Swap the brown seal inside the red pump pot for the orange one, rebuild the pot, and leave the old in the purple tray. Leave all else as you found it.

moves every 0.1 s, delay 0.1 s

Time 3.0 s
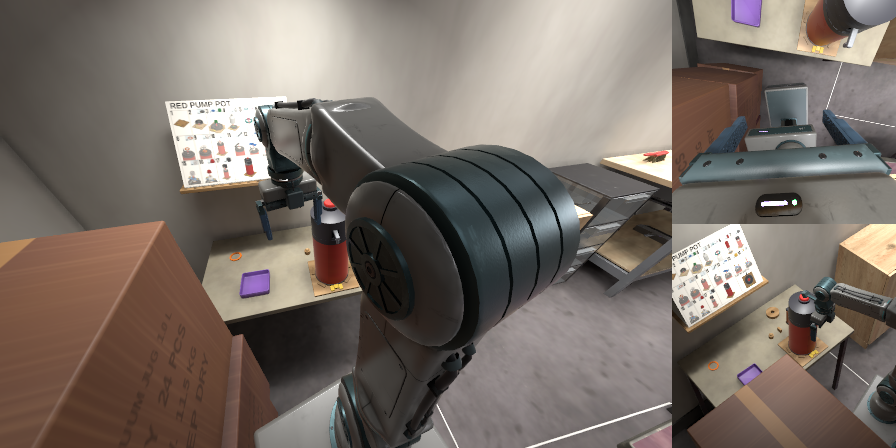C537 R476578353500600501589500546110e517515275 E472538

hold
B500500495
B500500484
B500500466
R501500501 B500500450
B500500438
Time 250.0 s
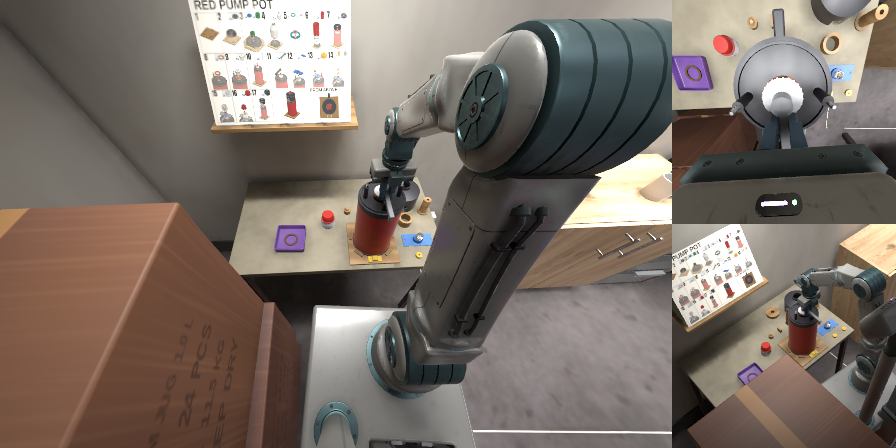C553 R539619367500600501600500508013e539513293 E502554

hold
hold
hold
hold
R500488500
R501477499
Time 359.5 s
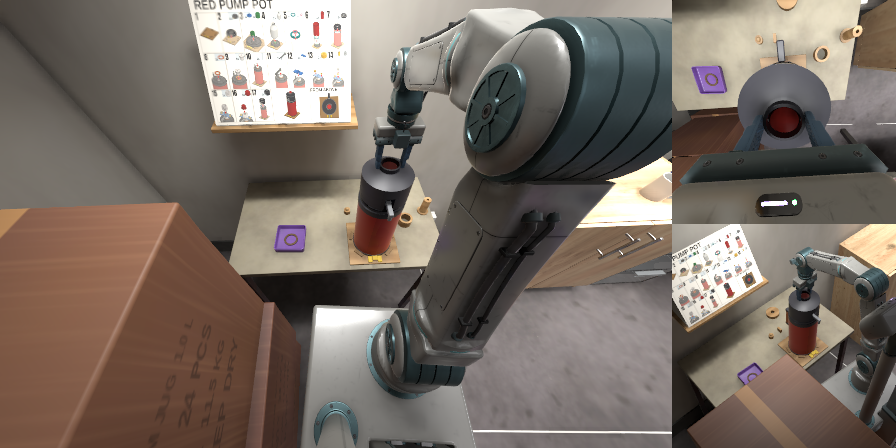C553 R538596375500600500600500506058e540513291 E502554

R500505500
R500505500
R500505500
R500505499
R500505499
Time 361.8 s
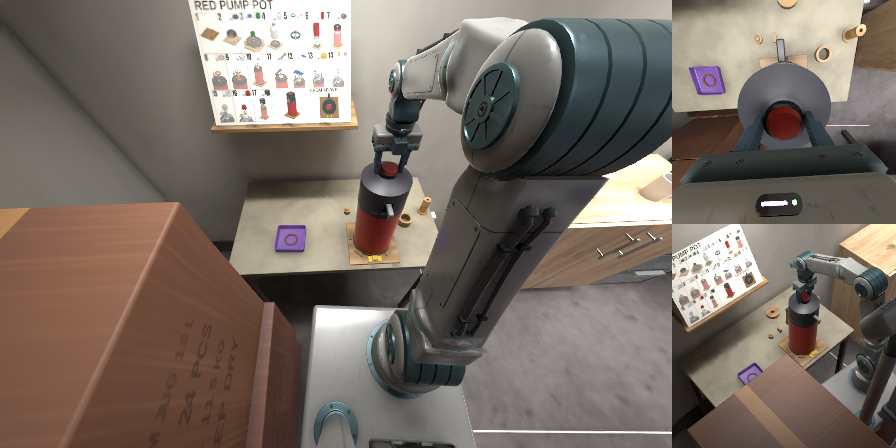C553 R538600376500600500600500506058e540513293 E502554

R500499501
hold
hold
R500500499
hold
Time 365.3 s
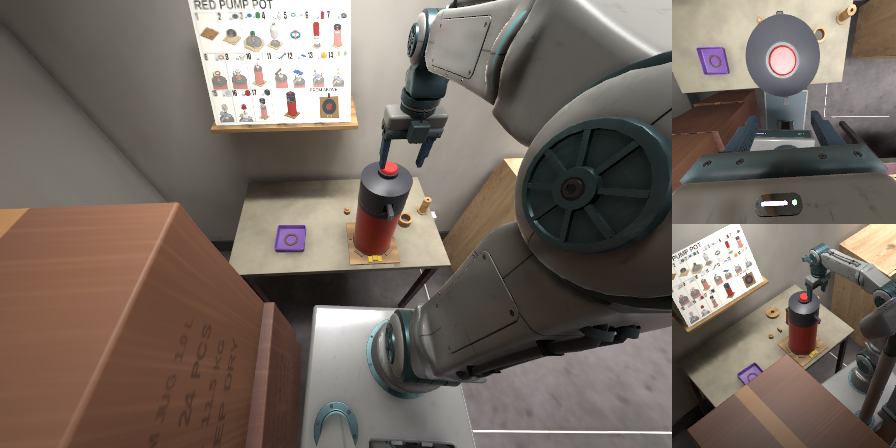C553 R539578356500600500600500506076e539510269 E502554

hold
hold
hold
hold
hold
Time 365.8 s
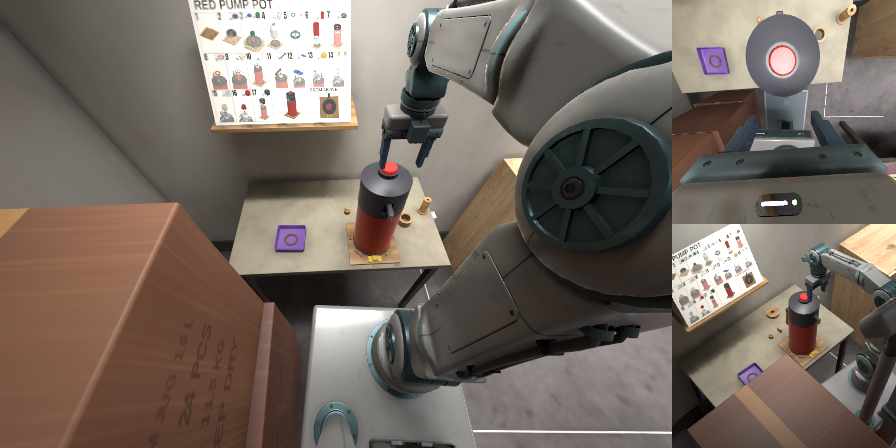C553 R539578356500600500600500506076e539510269 E502554

done
